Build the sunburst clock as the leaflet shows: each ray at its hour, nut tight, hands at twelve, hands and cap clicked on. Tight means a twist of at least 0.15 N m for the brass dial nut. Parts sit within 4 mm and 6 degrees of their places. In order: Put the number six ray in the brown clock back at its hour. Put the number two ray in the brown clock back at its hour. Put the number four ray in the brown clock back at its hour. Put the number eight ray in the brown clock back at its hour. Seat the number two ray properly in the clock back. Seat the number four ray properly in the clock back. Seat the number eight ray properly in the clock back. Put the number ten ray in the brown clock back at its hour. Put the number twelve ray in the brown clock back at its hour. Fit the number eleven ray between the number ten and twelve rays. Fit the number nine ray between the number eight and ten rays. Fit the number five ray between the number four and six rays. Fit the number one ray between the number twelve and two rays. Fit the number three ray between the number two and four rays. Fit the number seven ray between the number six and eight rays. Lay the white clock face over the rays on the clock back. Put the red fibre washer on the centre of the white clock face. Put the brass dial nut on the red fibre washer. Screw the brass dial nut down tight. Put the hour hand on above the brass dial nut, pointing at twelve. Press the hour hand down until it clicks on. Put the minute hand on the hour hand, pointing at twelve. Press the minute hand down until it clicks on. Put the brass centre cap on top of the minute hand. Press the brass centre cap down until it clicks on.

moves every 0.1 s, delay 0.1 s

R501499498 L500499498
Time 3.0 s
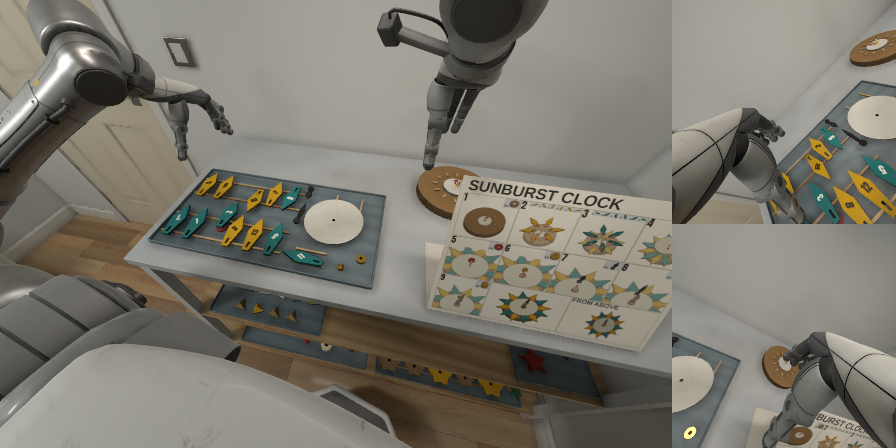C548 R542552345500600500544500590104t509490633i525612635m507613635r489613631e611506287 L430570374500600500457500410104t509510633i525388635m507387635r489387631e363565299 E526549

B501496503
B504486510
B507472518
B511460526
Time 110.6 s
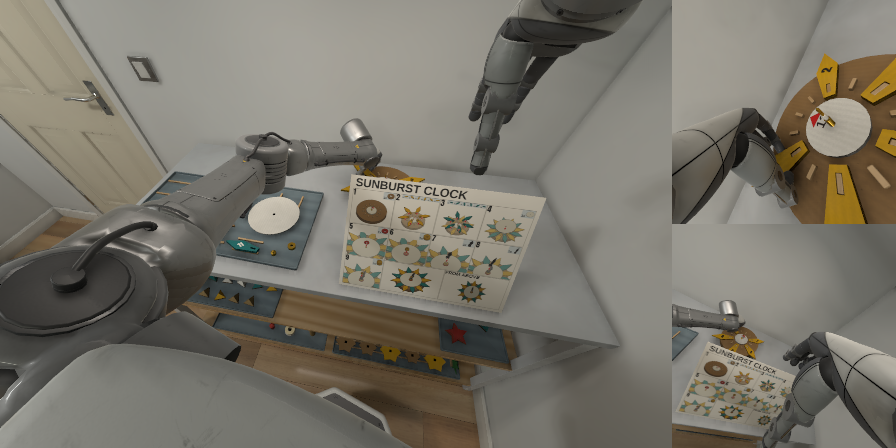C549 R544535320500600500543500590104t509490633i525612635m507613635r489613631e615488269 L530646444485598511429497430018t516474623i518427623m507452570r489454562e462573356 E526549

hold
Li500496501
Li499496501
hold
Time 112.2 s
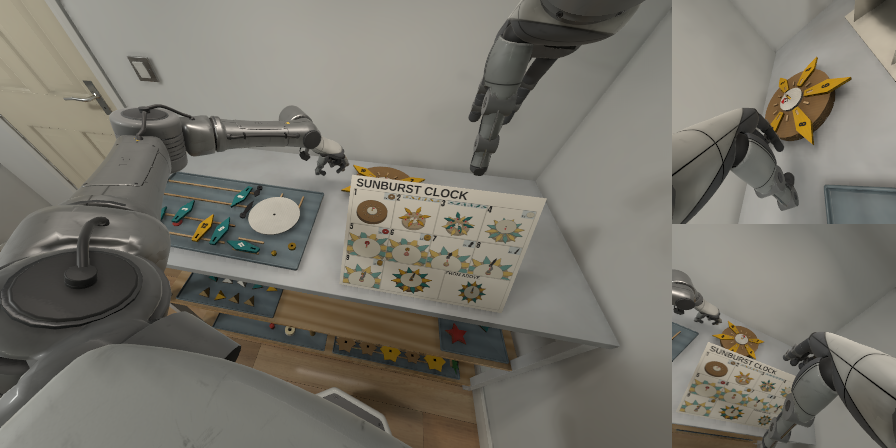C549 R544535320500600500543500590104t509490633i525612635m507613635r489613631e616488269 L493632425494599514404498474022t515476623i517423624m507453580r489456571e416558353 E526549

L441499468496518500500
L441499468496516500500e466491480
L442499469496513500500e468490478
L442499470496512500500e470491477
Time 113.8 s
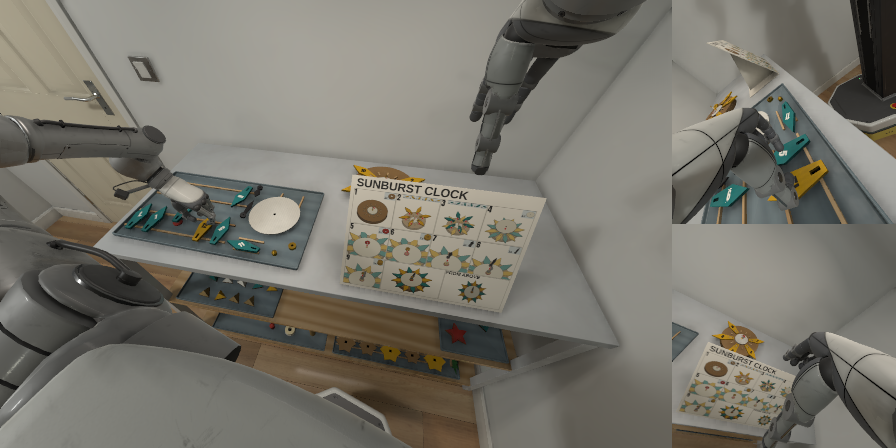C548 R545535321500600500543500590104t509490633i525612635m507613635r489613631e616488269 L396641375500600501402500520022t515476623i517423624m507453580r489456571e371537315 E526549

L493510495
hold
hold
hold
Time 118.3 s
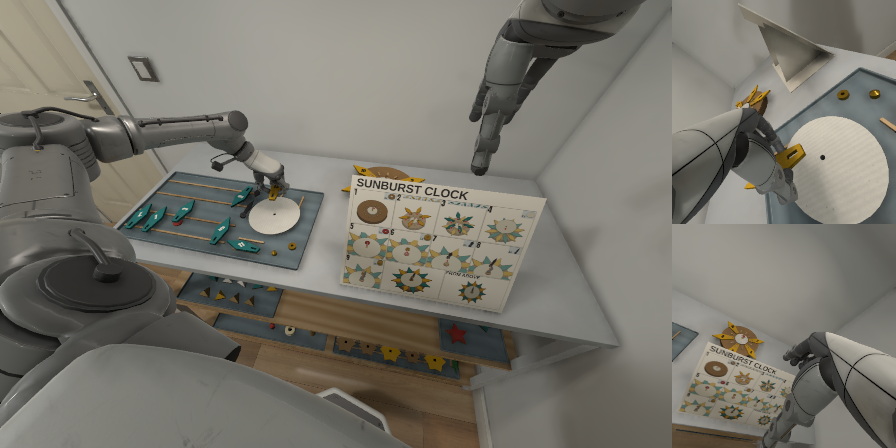C549 R545535320500600500543500590104t509490633i525612635m507613635r489613631e616488269 L450635404501600508401500513014t516470622i518429624m507452570r489454562e388552335 E526549

B504506490
B510514473
B516523457
L501502502 B521530446
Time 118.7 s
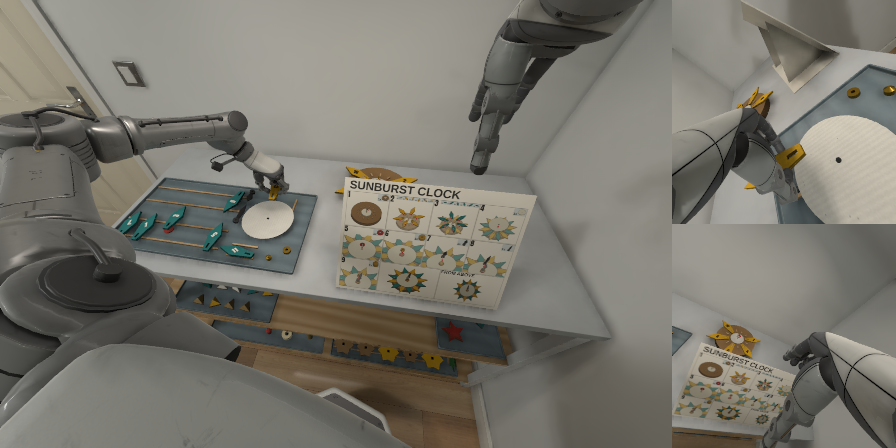C548 R544535321500600500543500590104t509490633i525612635m507613635r489613631e615488272 L450635405501600509401500514014t516470622i518429624m507452570r489454562e386552333 E526549

B523532441
B522530444
B518525454
Lt500495499 B511517469
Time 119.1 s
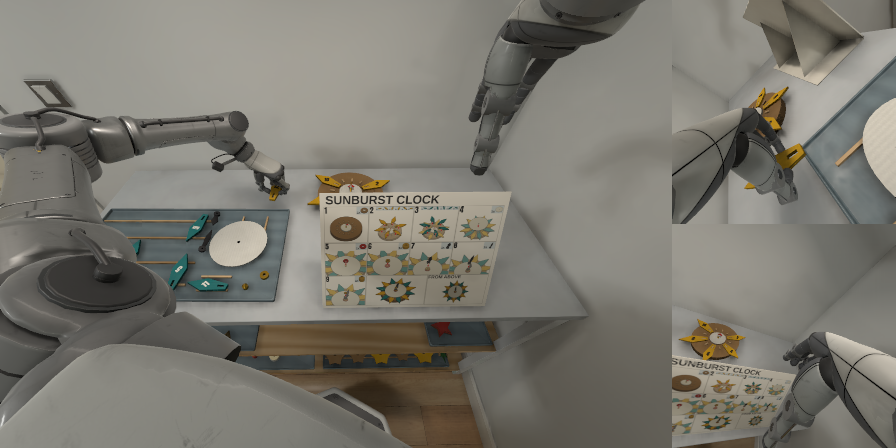C549 R545536320500600499544500590104t509490633i525612635m507613635r489613631e616488269 L451636404501600508401500514014t516470622i518429624m507452570r489454562e387552331 E526549

Lt500495499
Lt500495499
Lt500495499
Lt500495499
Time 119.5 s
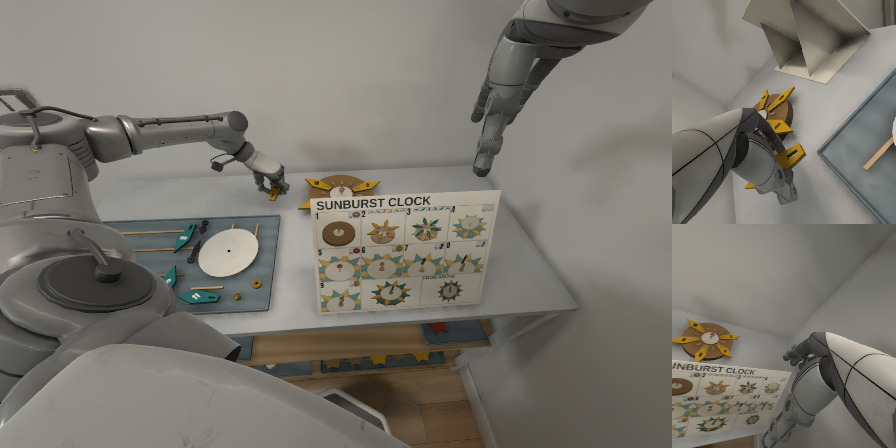C548 R545535320500600500543500590104t509490633i525612635m507613635r489613631e616488269 L450635404501600509401500514014t516470622i518429624m507452570r489454562e387551335 E526549

Lt500495499
Lt500494499
Lt500494499
Lt500494499
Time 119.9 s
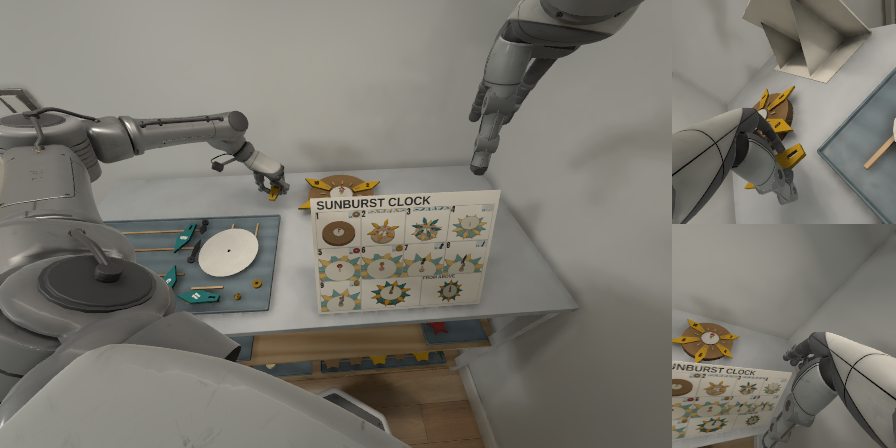C549 R544536320500600500543500590104t509490633i525612635m507613635r489613631e616488269 L450636404501600508401500514014t516470622i518429624m507452570r489454562e388552335 E526549

Lt500494498
Lt499495498
L501498500t499495499
L506491502t499495499
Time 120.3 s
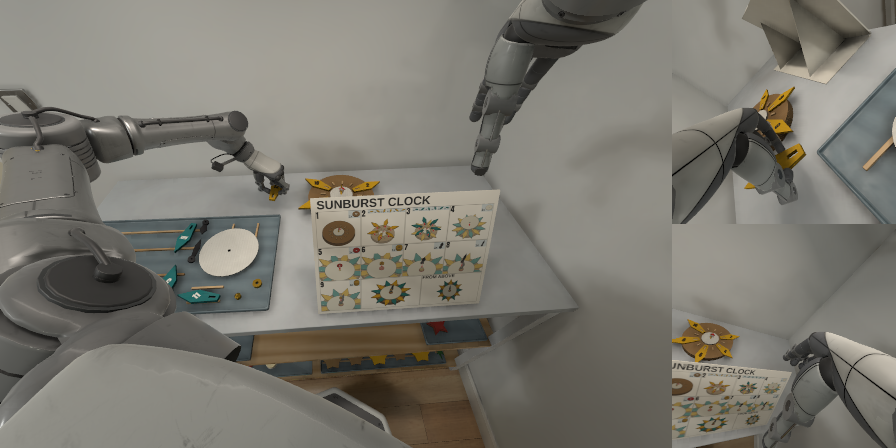C548 R545535320500600500543500590104t509490633i525612635m507613635r489613631e616488269 L450635404501600508401500514014t516470622i518429624m507452570r489454562e388552335 E526549

L511482504501499500500t499494499
L519470507t499494499
L526459511501498500500t499494499
L531454514502498500500t499494498
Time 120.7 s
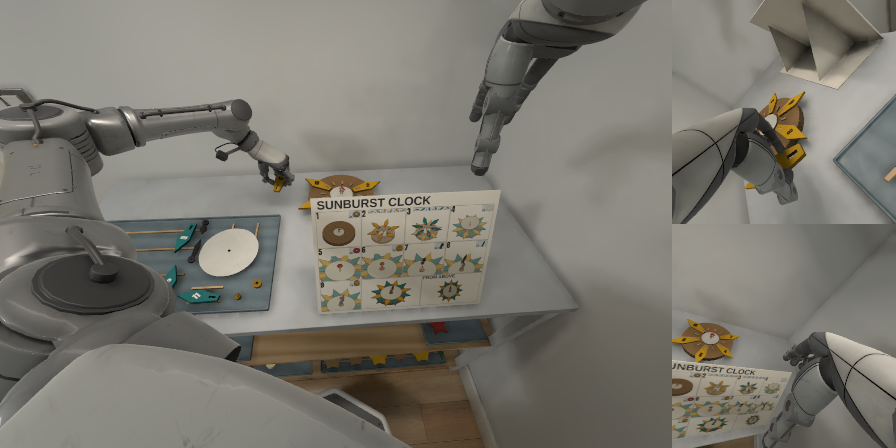C549 R545535320500600500544500590104t509490633i525612635m507613635r489613631e616488269 L456626407501600509401500512014t516470623i518429624m507452570r489454562e389550336 E526549

L535456516502498500500t499494498e520490517
L540464520502498500500t499494498e527495522
L545474522502498499500t499495499e533502523
L549490524503498499500t499495499e540508525
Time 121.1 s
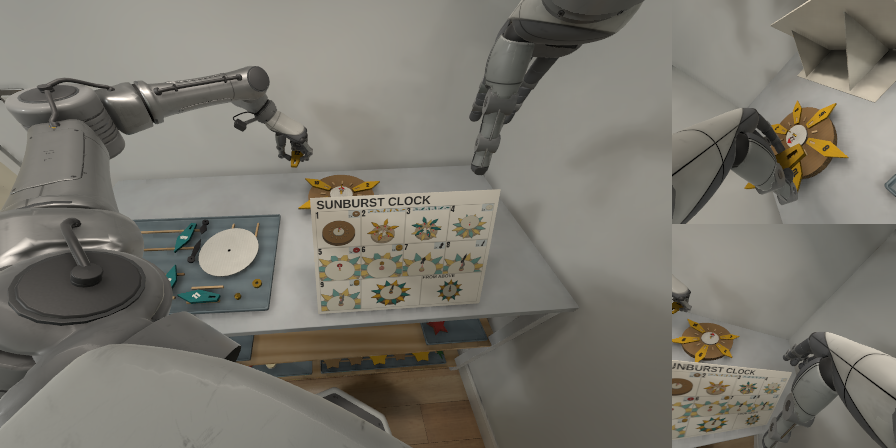C549 R544535320500600500543500590104t509490633i525612635m507613635r489613631e616488269 L472609416501599512400500509014t516470622i518429624m507452570r489454562e397545343 E526549

L550505524t499494499
L549518523503499500500t499494499
L545528521503499500500t499494498
L540537518503500500500t499494498
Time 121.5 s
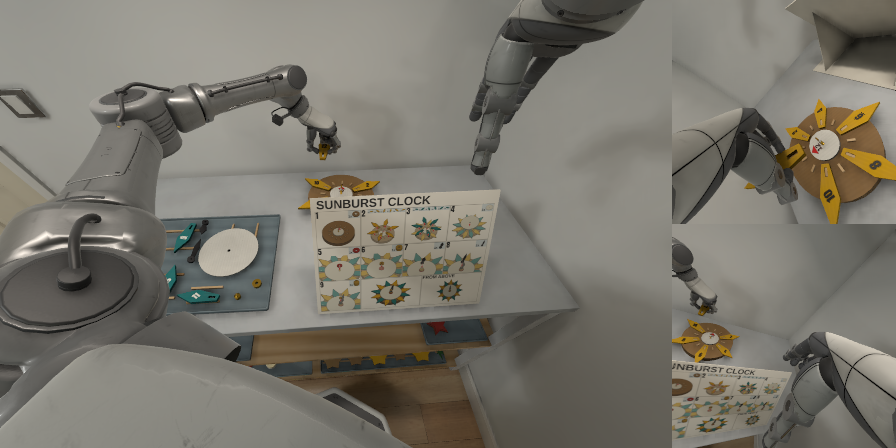C549 R544535320500600500544500590104t509490633i525612635m507613635r489613631e615488269 L493613427501599514400500507014t516470623i518429624m507452570r489454562e415550353 E526549

L533543515503500500500t499494498
L523547510503499500500t499495499e539528505
L514546505t499495499e532524502
L506536502t499495499
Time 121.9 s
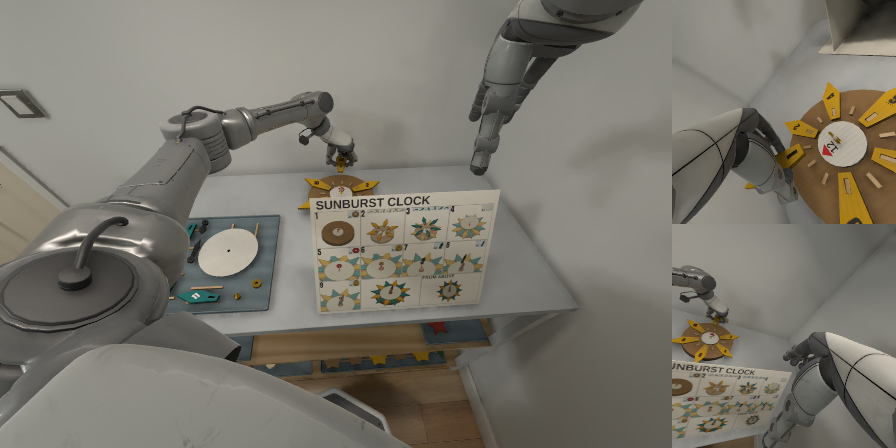C549 R544535320500600500544500590104t509490633i525612635m507613635r489613631e615488269 L506632433501599516400500507014t516470622i518429624m507452570r489454562e434562357 E526549

L501524499t499494499
L499512498t499494499
Lt499494498
L500499498501500500500t499494498
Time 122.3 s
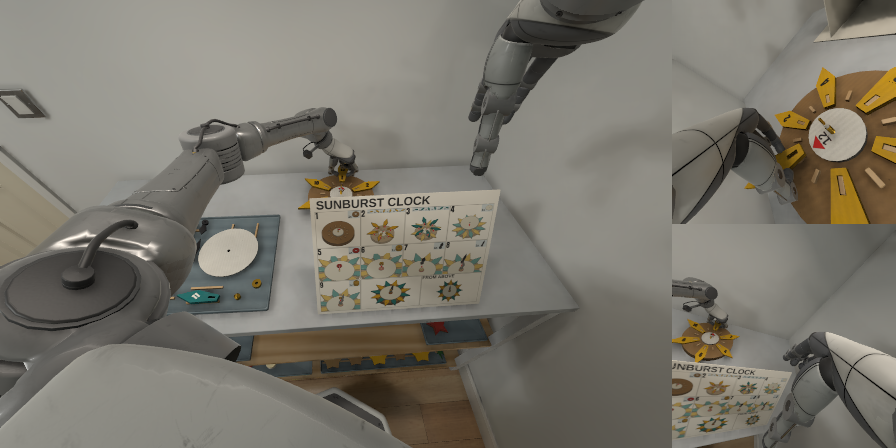C549 R544535320500600500543500590104t509490633i525612635m507613635r489613631e615488269 L507641434501599517400500507014t516470623i518429624m507452570r489454562e439568357 E526549

Lt499494498
L500499498501500500500t499495499
L500501498502500501500t499495499
L500504498503500501500t499495499
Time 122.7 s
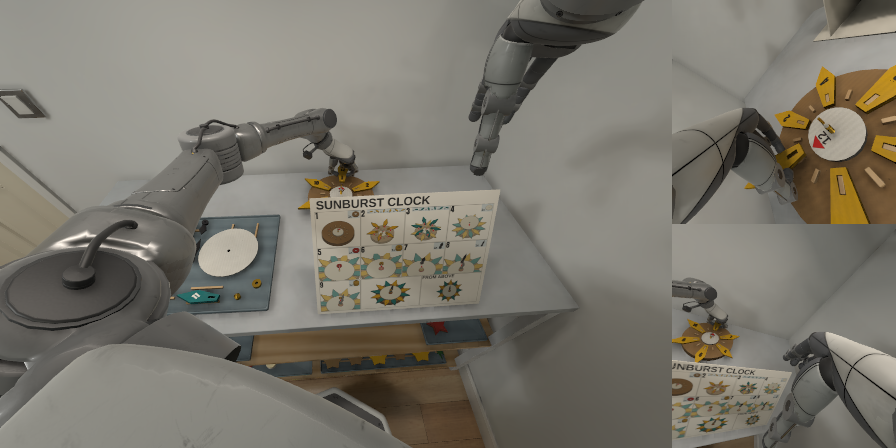C549 R544535320500600500543500590104t509490633i525612635m507613635r489613631e615488269 L507641434501598518400500507014t516470622i518429624m507452570r489454562e439568357 E526549

L500507497t499494499
L500508497t499494499
L501508498t499494498
L500506499t499494498
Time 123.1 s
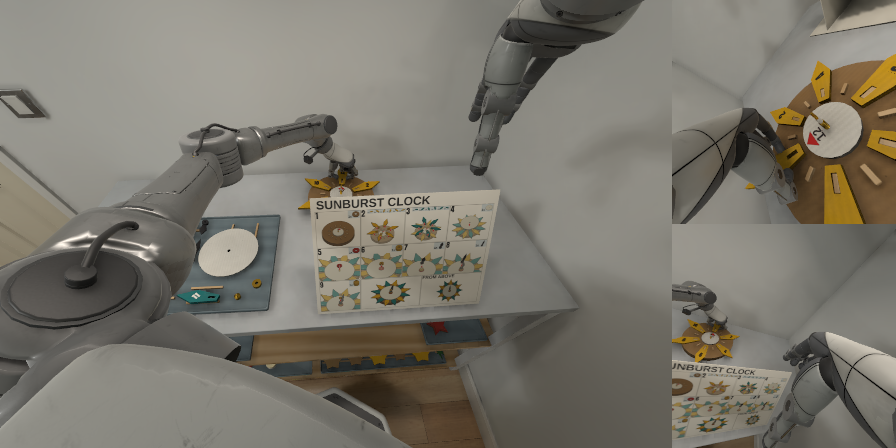C549 R544535320500600500543500590104t509490633i525612635m507613635r489613631e615488269 L507645434500598520400499507014t516470623i518429624m507452570r489454562e439569356 E526549

L500503498t499494498
Lt499494499
Lt499494499
Lt499494499
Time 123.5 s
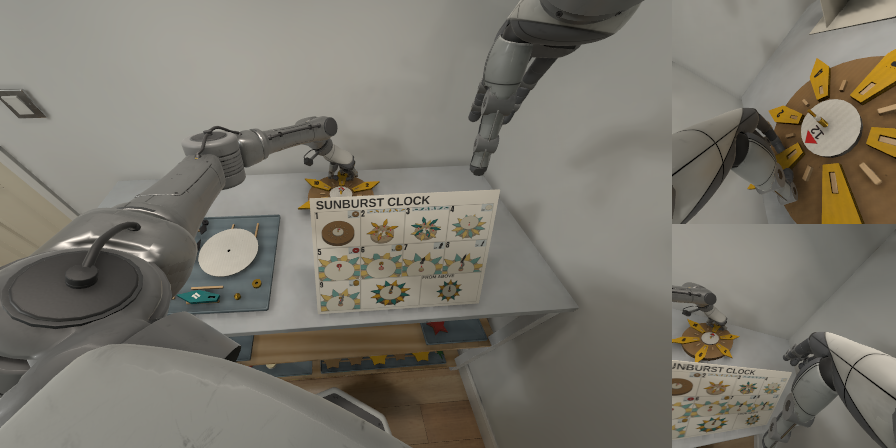C549 R544535320500600500543500590104t509490633i525612635m507613635r489613631e615488269 L507646434500598520400499507014t516470622i518429623m507452570r489454562e439571356 E526549

Lt499496499i501504499
Lt500499500i500501500
Lt500501500i500499500
hold
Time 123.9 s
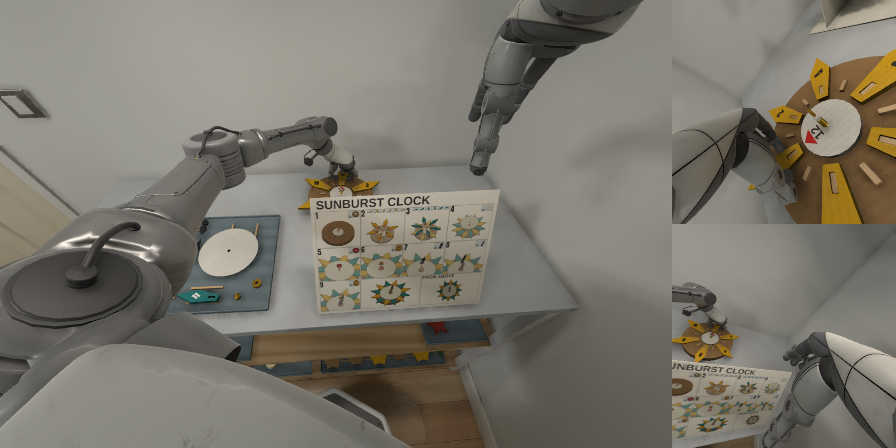C549 R544535320500600500543500590104t509490633i525612635m507613635r489613631e615488269 L507646434501598520400499507015t516471623i518429623m507452570r489454562e439571356 E526549

L500500498t500501500i500499500
Lt500501500i500498501
Lt499504500i499496501
hold
Lt499504500i499495501
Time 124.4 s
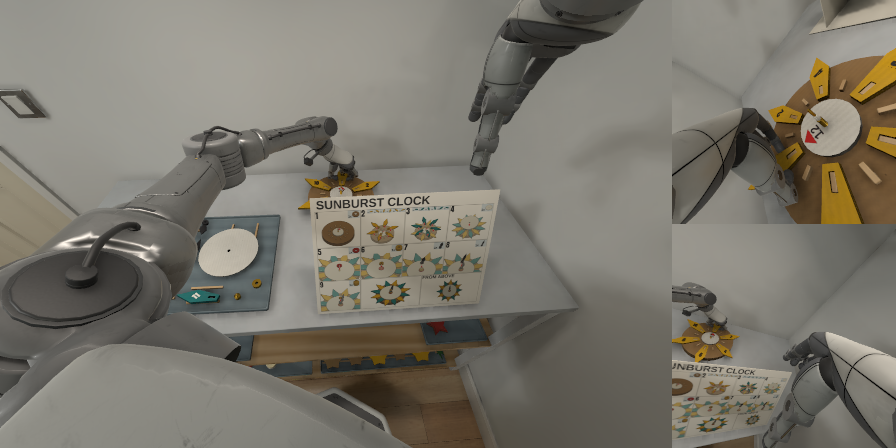C549 R544535320500600500543500590104t509490633i525612635m507613635r489613631e615488269 L506646434500598520400499507017t516473622i518428623m507452570r489454562e440571356 E526549

Li499495501
hold
L501498498i499495501
L501495498
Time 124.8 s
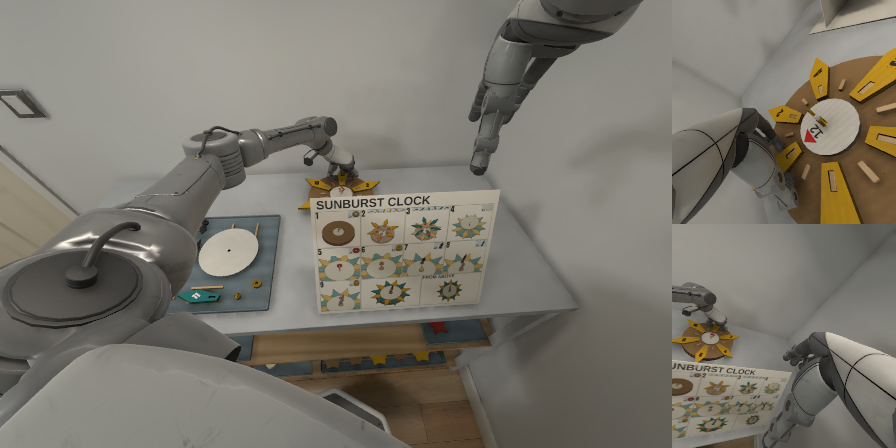C549 R544535320500600500543500590104t509490633i525612635m507613635r489613631e615488269 L506646434500598520400499507021t515476622i517426623m507452570r489454562e440571356 E526549

L501490498t500499500
L500486498i500501500m500501503r500501503
L500484498i500503500m500501506r500501505
L500485498t500499500m500500506r500501506
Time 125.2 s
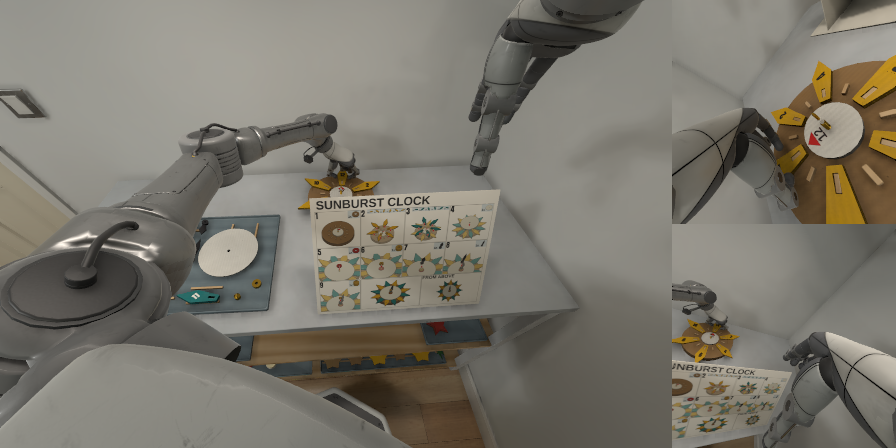C549 R544535320500600500544500590104t509490633i525612635m507613635r489613631e615488269 L506643434500598520400499507023t515476622i517422624m507452571r489455562e438569356 E526549

L500491498m500500506r500501506
Lm500500504
hold
Lm500500501r500500501
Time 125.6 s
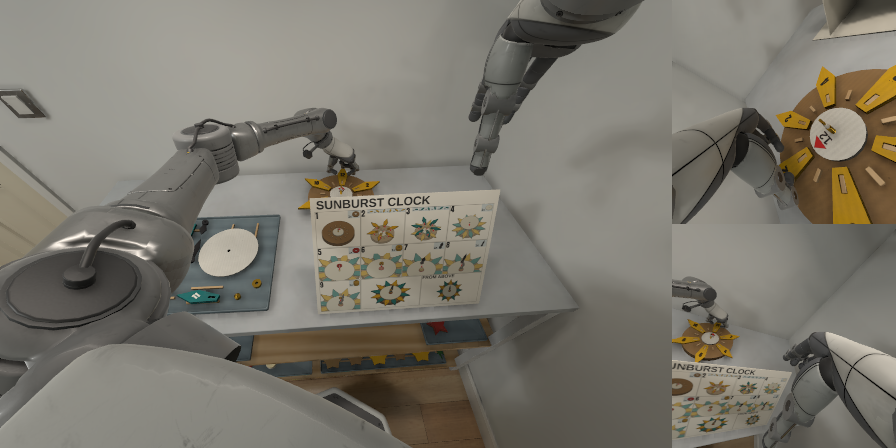C549 R544535320500600500543500590104t509490633i525612635m507613635r489613631e615488269 L506639434500598520400499507020t515475622i517424624m507453579r489456570e437567357 E526549

L500496498m500500501
L500488497
L498479495500499500500
L490473485499495501500e474480498
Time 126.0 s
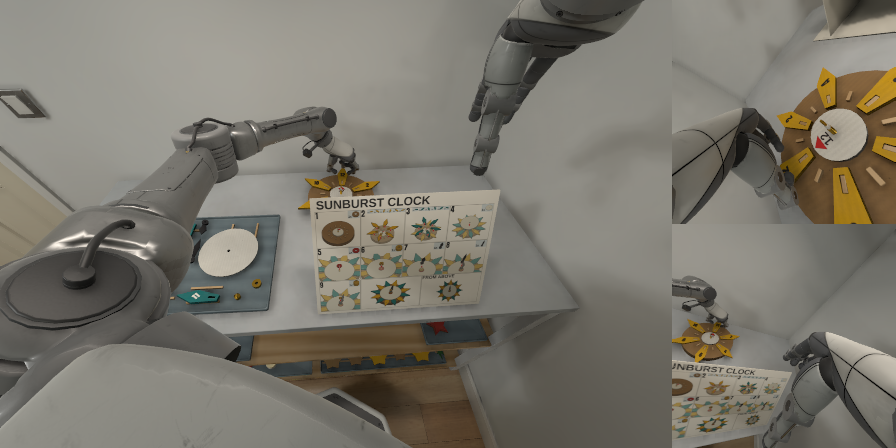C549 R544535320500600500543500590104t509490633i525612635m507613635r489613631e615488269 L506638434500598520400499507020t516475622i517424624m507453580r489456571e436566357 E526549

L480472472498490502500
L471481461498486502500
L466493454497483502500
L464498451496481501500
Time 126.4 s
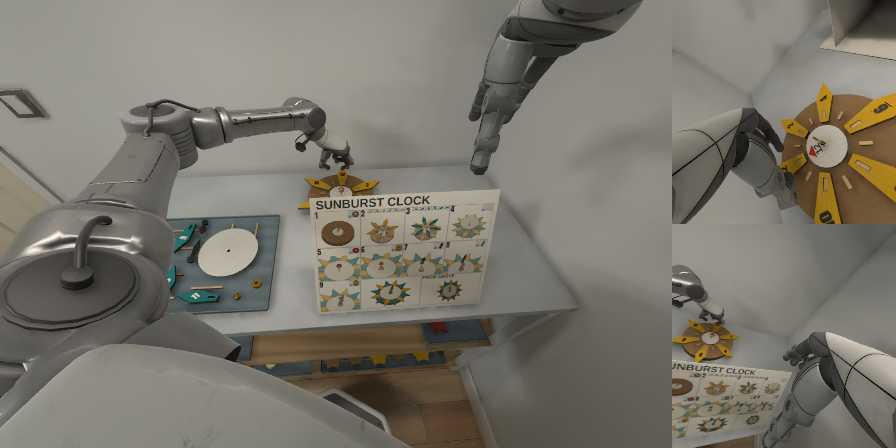C549 R544535320500600500543500590104t509490633i525612635m507613635r489613631e615488269 L498628424495598518400496493020t516475622i517424624m507453580r489456571e417556353 E526549

L465499451496481501500
L465498452496481501500
L465497452496480501500
L465496452496480501500
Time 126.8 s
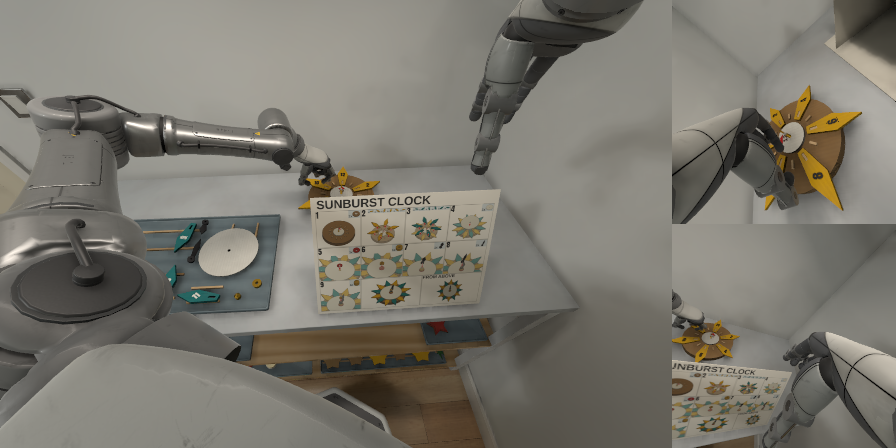C549 R544535320500600500543500590104t509490633i525612635m507613635r489613631e616488269 L483627403489599511407493465020t516475622i517424624m507453580r489456571e395549342 E526549

L465497453496482501500
L467502457496484501500
L472508464496486500500
L482514477497491500500
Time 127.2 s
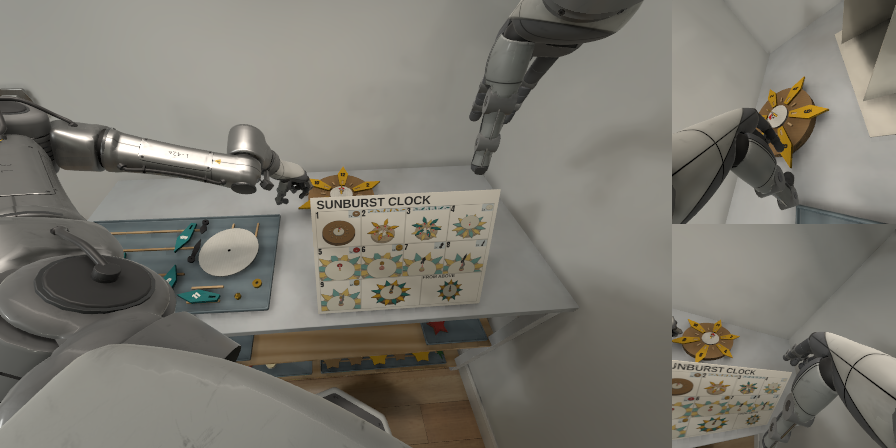C548 R544535320500600500543500590104t509490633i525612635m507613635r489613631e616488270 L468626383486599503420490441020t516475622i517424624m507453580r489456571e381543328 E526549

L492515489
L498509496499499501500
L500502498
hold
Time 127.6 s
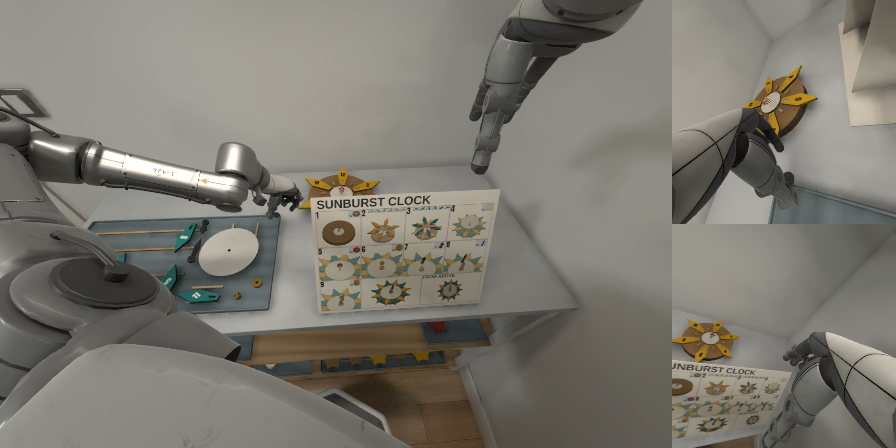C548 R545535321500600500543500590104t509490633i525612635m507613635r489613631e616488269 L463631377486599499425489435020t516475622i517424624m507453580r489456571e378544325 E526549

hold
hold
R500495498e500497502 L500495499e502494502
R501489499e500490502 L500489499e502488502
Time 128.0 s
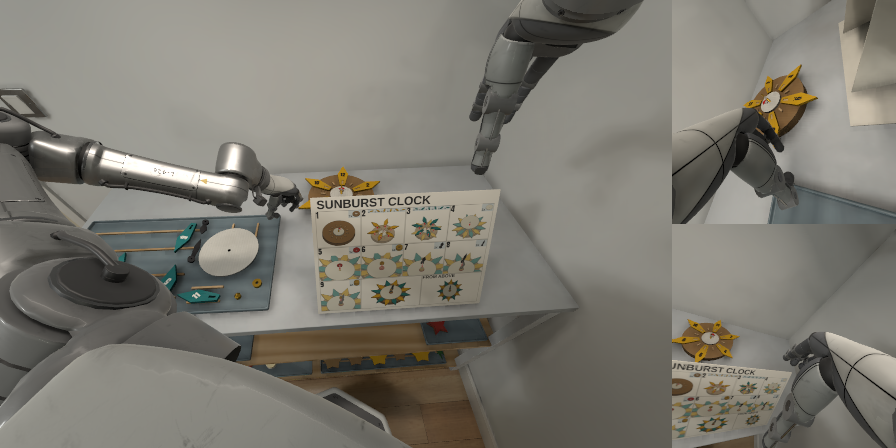C548 R545535320500600500543500590104t509490633i525612635m507613635r489613631e616488270 L463631377486599499425488435020t516475622i517424624m507453580r489456571e378543325 E526549

R501483498e500483501 L501482499e502483502
R501477497e500480500 L501477498e501480501
R500472498e499478500 L501471498e500477500
R500474498e499479501 L500474498e501478501
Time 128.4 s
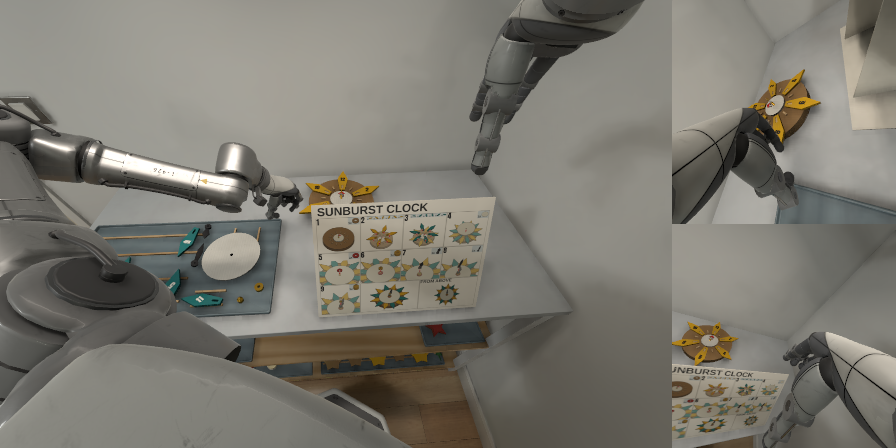C549 R545535320500600500543500590104t509490633i525612635m507613635r489613631e616488269 L463631377486599499425488435020t516475622i517424624m507453580r489456571e378543325 E526549

R501478498e500481502 L500478499e501480501
R501479499e500481501 L501478499e501480501
R501480499e500481501 L501479499e501481501
R501480498e500482502 L500480498e501482501
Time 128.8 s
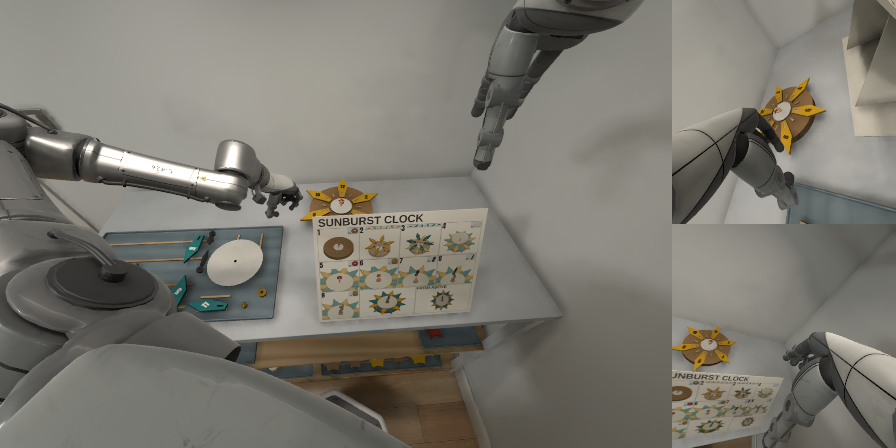C548 R545534320500600500543500590104t509490633i525612635m507613635r489613631e616488269 L463630377486599499425488435020t516475622i517424624m507453580r489456571e378542325 E526549

R500479498e500481501 L500479498e501481501
R500480498e500481501 L500479498e501482501
R501480498e500482502 L501480499e501482502
R501479498e500481502 L501479499e501482502
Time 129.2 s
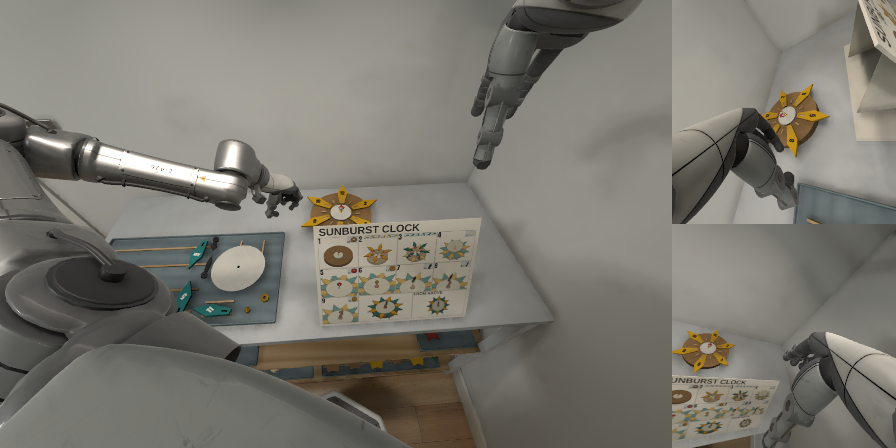C548 R544534320500600500543500590104t509490633i525612635m507613635r489613631e616487269 L463630377486599499425488435020t516475622i517424624m507453580r489456571e378542324 E526549

R501480498e500481502 L501480499e501482502
R501484498e500482502 L500484498e501484502
R500491498e500489502 L500490498e501490502
Re500497502
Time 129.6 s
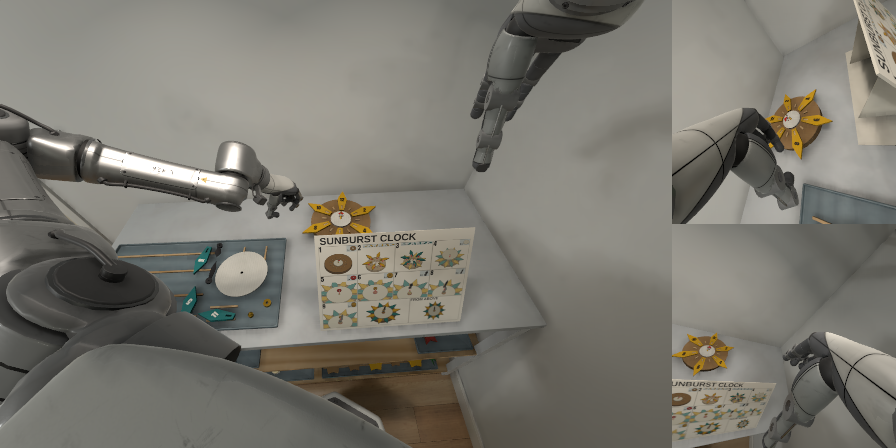C548 R545535320500600500544500590104t509490633i525612635m507613635r489613631e616488269 L463631377486599499425488435020t516475622i517424624m507453580r489456571e378543325 E526549

hold
hold
hold
hold
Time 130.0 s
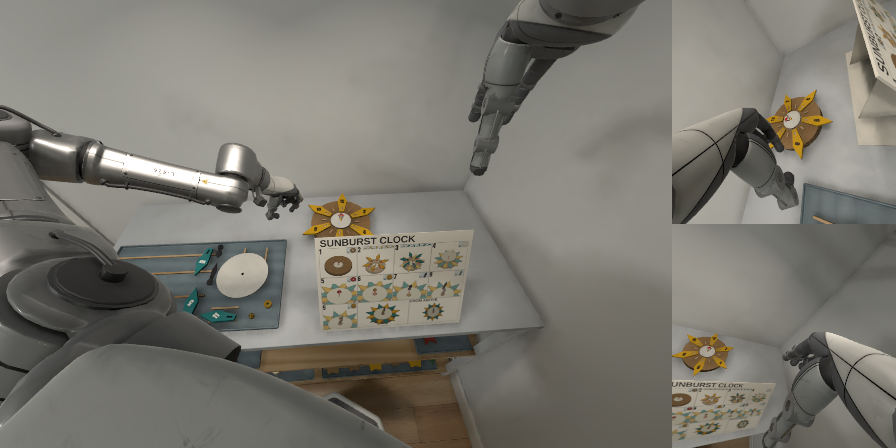C548 R544536321500600500543500590104t509490633i525612635m507613635r489613631e616488269 L463632377486599499425488435020t516475622i517424624m507453580r489456571e378543325 E526549

E507500
E529501
R501499498 E561501
E590502
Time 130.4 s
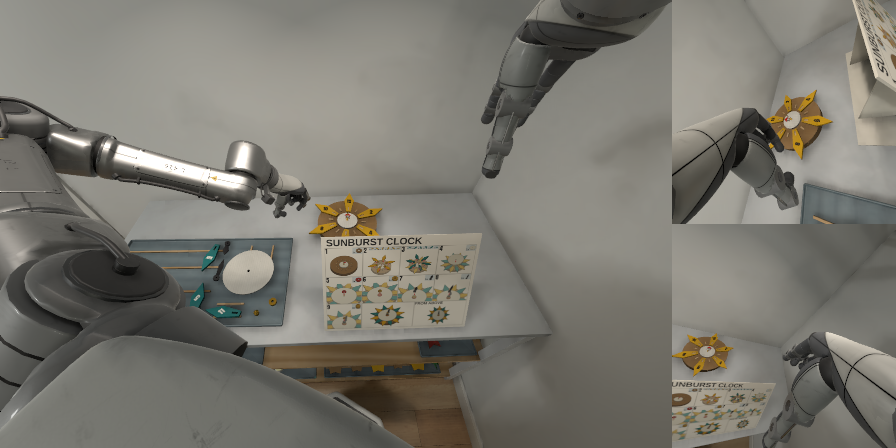C549 R550535318500600500549500587104t509490633i525612635m507613635r489613631e618488262 L472632379486599500421488440020t516475622i517424624m507453580r489456571e384543333 E530549

E604502
E596502
E569501
hold
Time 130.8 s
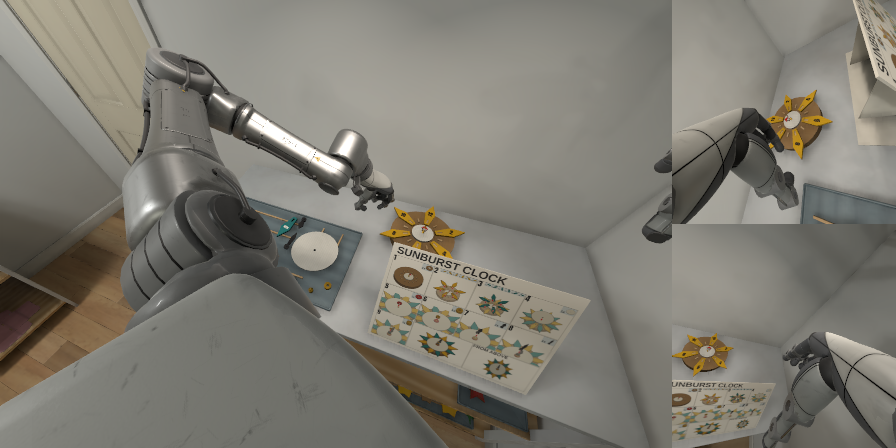C549 R581535291500600500580500560104t509490633i525612635m507613635r489613631e620488212 L534631379487599505403488477020t516475622i517424624m507453580r489456571e435543372 E554550

hold
hold
hold
hold
hold
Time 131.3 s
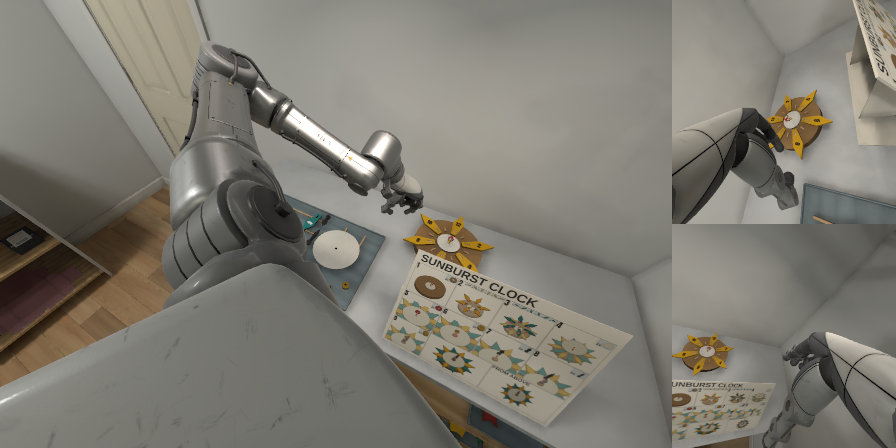C549 R586535284500600500585500552104t509490633i525612635m507613635r489613631e618488202 L547631375487599507402488485020t516475622i517424624m507453580r489456571e447543377 E559550

L499499499
L494503505499500500500t500499500i500501500
L487509513t500496499i500504499m500500499r500500499
L477517524498499501500t500499500i500501500m500500501r500500501
L468524531497497502500t500499500i500501500m500500501
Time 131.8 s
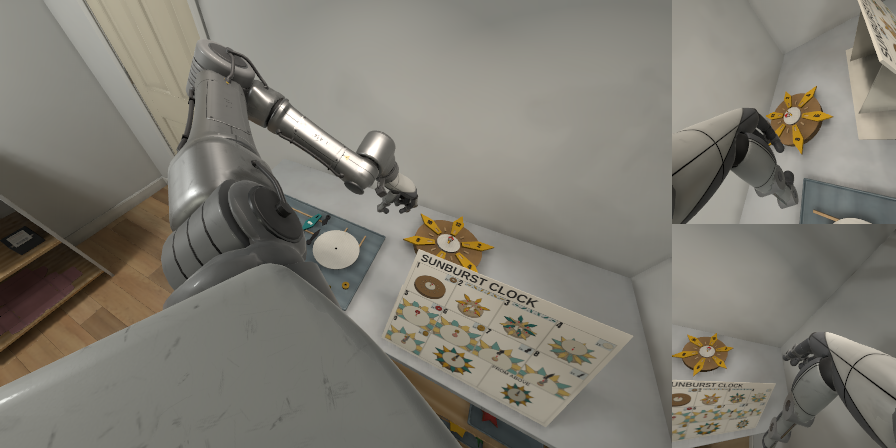C549 R586535284500600500585500552104t509490633i525612635m507613635r489613631e618488202 L543635380487599505402488486017t516473622i517426623m507453580r489456571e446542377 E559550

L461531528496491502500t500496499i500504499m500500498r500500499
L457535518497485502500t500499500i500501500m500500499r500501500
L453534499497482502500t500496499i500504499m500500499r500500498
L450529482498481501500t500501501i500499501m500500502r500500501
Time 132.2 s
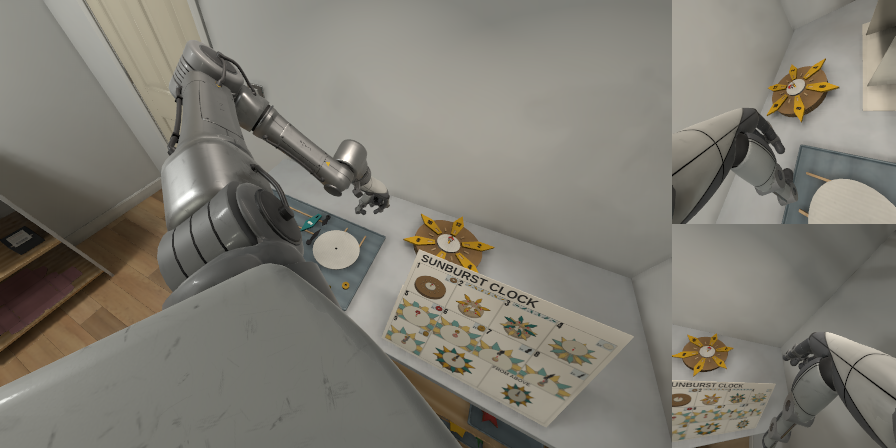C549 R586535284500600500585500552104t509490633i525612635m507613635r489613631e618488202 L526649389484599497406483471014t516471622i518428623m507453579r489457571e440542374 E559550

L451524470498481501500
L452520463498482500500m500500501
L454518460498483500500t500501500
L455518459498483500500
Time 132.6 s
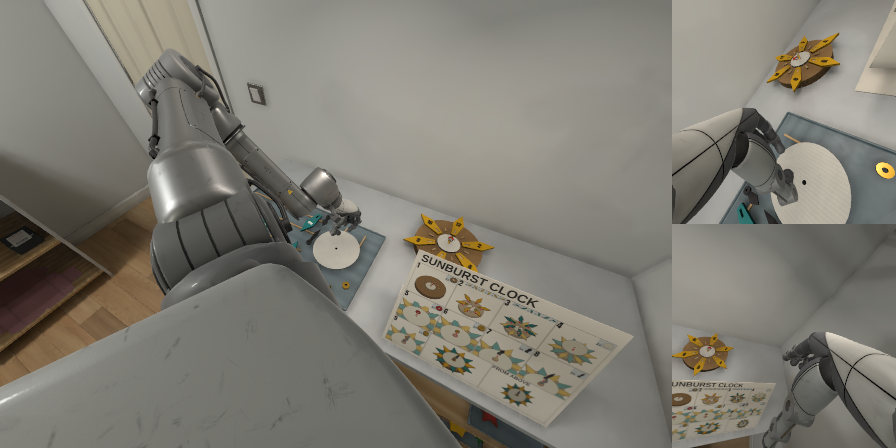C549 R586535283500600500585500552104t509490633i525612635m507613635r489613631e619488202 L505659376485598489418481446015t516471622i518427624m507453580r489456571e429544369 E559550

L456520459498483500500
L458522459498484500500e481514488
L462525461498486500500
L468527467499489500500
